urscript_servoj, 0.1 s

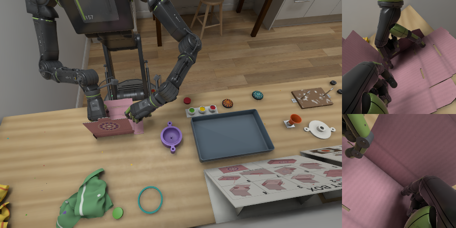R joints 31 15 -50 103 6 -86 49, 485 -41 12, 1 0 -100, 100 5 1, 70, tips 17 -13 122, 15 101 125, 6 44 74, -10 40 66, -21 39 60. L joints 46 37 -51 82 96 -64 -60, 498 111 37, 2 -21 -98, -12 97 -21, 37, tips 15 -11 114, 15 -82 115, 6 -43 75, -10 -40 66, -21 -39 60. Torso joints 370. Base. Camera 920 207 749, -51 7 -86, 14 99 0
servoj([0.5484, 0.2682, -0.8685, 1.8003, 0.1093, -1.4963, 0.8502]) # right
rq_move(69) # right
set_thumb([0.017, -0.013, 0.122]) # right
set_index([0.015, 0.101, 0.125]) # right
set_middle([0.006, 0.044, 0.074]) # right
set_ring([-0.010, 0.040, 0.066]) # right
set_little([-0.021, 0.039, 0.060]) # right
servoj([0.7966, 0.6398, -0.8837, 1.4270, 1.6767, -1.1113, -1.0471]) # left
rq_move(158) # left
set_thumb([0.015, -0.011, 0.114]) # left
set_index([0.015, -0.082, 0.115]) # left
set_middle([0.006, -0.043, 0.075]) # left
set_ring([-0.010, -0.040, 0.066]) # left
set_little([-0.021, -0.039, 0.060]) # left
set_torso([0.370])
set_base([0.000, 0.000, 0.0000])

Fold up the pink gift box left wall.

servoj([0.5364, 0.2704, -0.8773, 1.7865, 0.1014, -1.4789, 0.8540]) # right
rq_move(107) # right
set_thumb([0.019, -0.008, 0.123]) # right
set_index([0.017, 0.092, 0.128]) # right
set_middle([0.006, 0.044, 0.075]) # right
servoj([0.7948, 0.6191, -0.9121, 1.3712, 1.7043, -1.1085, -1.1248]) # left
rq_move(201) # left
set_thumb([0.015, -0.024, 0.112]) # left
set_index([0.016, -0.069, 0.112]) # left
set_middle([0.006, -0.043, 0.072]) # left
set_ring([-0.010, -0.040, 0.063]) # left
set_little([-0.020, -0.039, 0.057]) # left
set_base([0.000, 0.000, -0.0002])
